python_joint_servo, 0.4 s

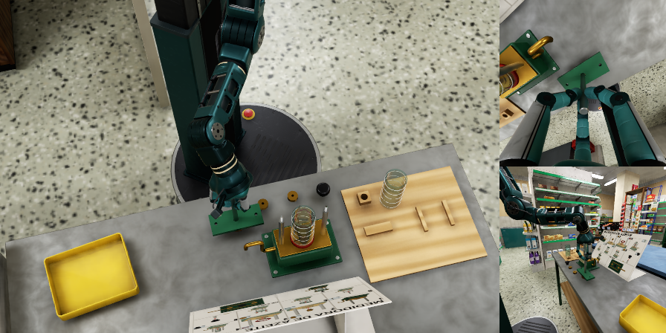R joints 82 17 75 35 -72 116, 196 -418 140, 0 1 -100, -91 40 0, 5, tips 0 -10 152, 11 6 152, -9 5 151. Torso joints 842. Base. Camera 599 -1050 1668, -23 42 -88, 90 42 -4
arm.servo_j([1.439, 0.290, 1.308, 0.614, -1.256, 2.029])
arm.gripper.move(0.005)
arm.move_thumb(0.000, -0.010, 0.152)
arm.move_index(0.011, 0.006, 0.152)
arm.move_middle(-0.009, 0.005, 0.151)
torso.move(0.842)
base.move(0.000, 0.000, 0.000)

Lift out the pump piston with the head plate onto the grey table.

arm.servo_j([1.440, 0.291, 1.287, 0.618, -1.239, 2.016])
arm.gripper.move(0.007)
arm.move_thumb(0.000, -0.011, 0.152)
arm.move_index(0.012, 0.006, 0.152)
arm.move_middle(-0.010, 0.005, 0.151)
